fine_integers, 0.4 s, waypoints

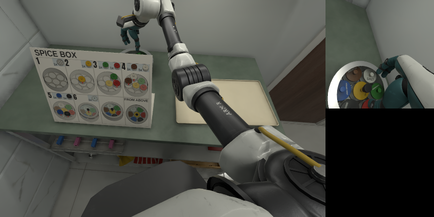R 723 -140 161, 0 0 -100, 92 40 0, 57, tips 15 11 124, 24 83 126, 7 83 125, -10 41 65, -22 39 59. Base. Camera 100 -31 591, 48 -22 -85, -37 -93 3
72315,-13969,16139,17189,26268,-29,5698,1453,1082,12388,2380,8297,12551,667,8264,12500,-971,4072,6501,-2164,3942,5868,0,0,0

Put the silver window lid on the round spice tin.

65705,-12778,18579,17199,26312,-76,5745,1460,1080,12390,2351,8319,12529,663,8270,12496,-973,4019,6533,-2158,3952,5951,0,-6,-2
